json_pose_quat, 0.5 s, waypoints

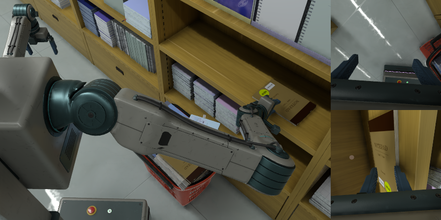R 430 -762 403, 62 -63 -47, -33 33 -88, 34. L 724 239 446, 0 0 -100, 0 -100 0, 110. Camera -351 -446 1373, 62 9 -78, 5 -100 -7
{"right": {"position": [0.430, -0.762, 0.403], "rotation": [0.197, -0.327, 0.793, -0.476], "gripper": 0.034}, "left": {"position": [0.724, 0.239, 0.446], "rotation": [0.001, -1.000, 0.000, 0.001], "gripper": 0.110}}

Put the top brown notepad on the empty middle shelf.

{"right": {"position": [0.452, -0.784, 0.403], "rotation": [0.198, -0.327, 0.792, -0.476]}, "left": {"rotation": [0.001, -1.000, 0.000, 0.000]}}
